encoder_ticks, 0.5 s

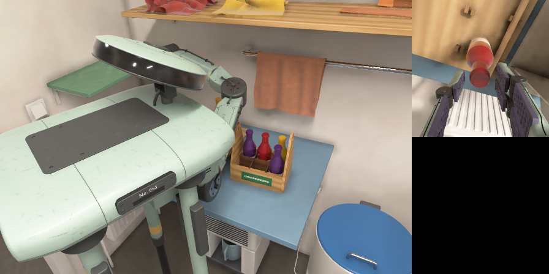R joints -22 112 -81 77 114 -96 -28, 455 528 185, -10 10 -99, -76 -66 1, 46. Torso joints 619. Base. Camera -157 -571 817, 49 67 -56, 78 -63 -6
1801,3323,1121,2922,3348,959,1731,46,619,0,0,2048

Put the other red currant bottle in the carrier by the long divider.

1809,3309,1112,2942,3338,977,1736,46,618,0,0,2048
